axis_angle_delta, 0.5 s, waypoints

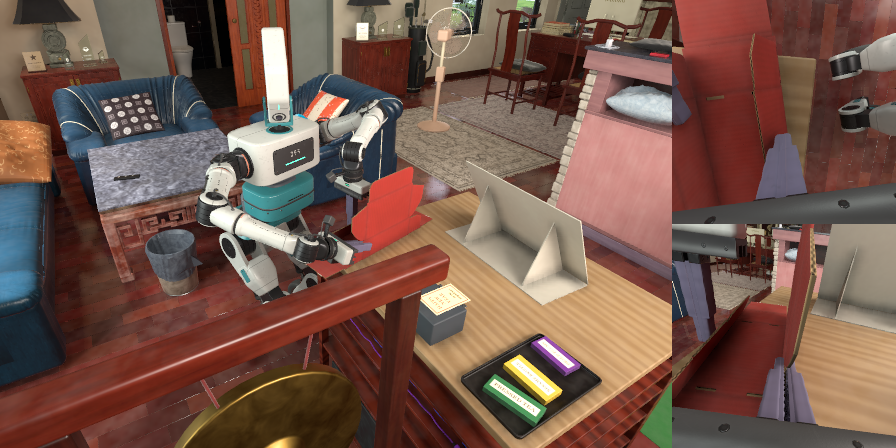R 580 -109 909, 9 92 -38, 99 -11 -2, 2. L 454 -33 910, 0 0 -100, -100 10 0, 0. Base. Camera 1247 -995 1680, -57 63 -53, 74 67 0

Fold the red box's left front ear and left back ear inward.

right position: 1.9 1.3 -0.4; rotation: 0.06 0.13 0.99 6.3; gripper: 0.0
left position: -3.2 6.6 3.7; rotation: -0.92 -0.04 0.38 8.8; gripper: 4.0
base: 0.0 0.0 0.0
